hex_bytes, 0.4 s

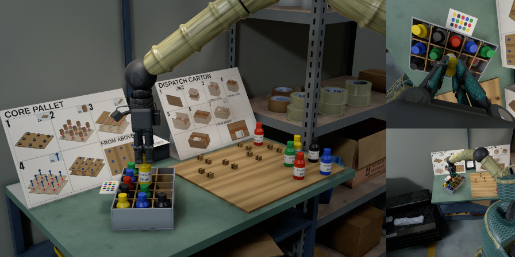R -140 509 1228, 0 100 0, -1 0 100, 19. Base. Camera 670, 0 33 94, 100 0 0

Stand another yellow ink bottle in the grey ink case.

7F27F5A737EB814800DDD800800800
